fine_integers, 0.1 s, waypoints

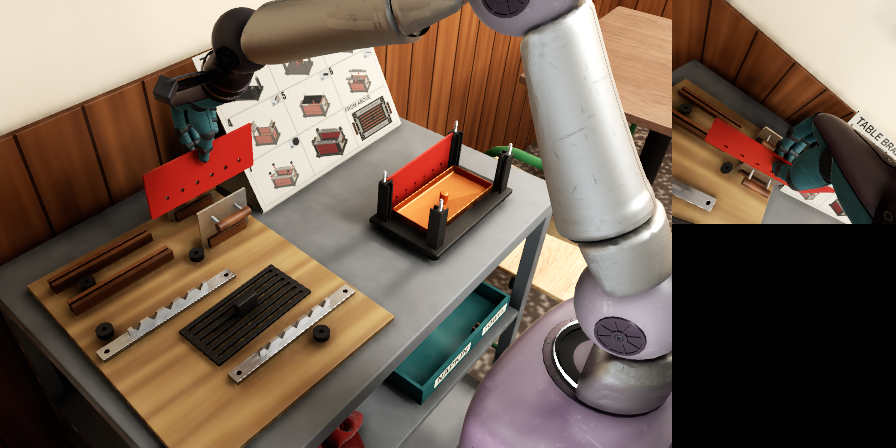R 667 124 214, 0 1 -100, 100 2 1, 0, tips 16 39 124, 24 52 124, 5 54 125, -13 55 122, -28 67 109. Base. Camera -28 526 738, 54 -53 -65, -71 -71 0
66686,12443,21448,-22035,-22384,-121,0,1610,3899,12414,2374,5213,12406,450,5360,12530,-1256,5489,12197,-2796,6724,10893,0,0,0

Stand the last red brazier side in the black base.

60658,4315,21458,-22192,-22224,118,0,1657,5785,11637,1982,4012,11868,468,4928,12296,-1231,5449,12137,-2784,6710,10891,-63,-40,-1
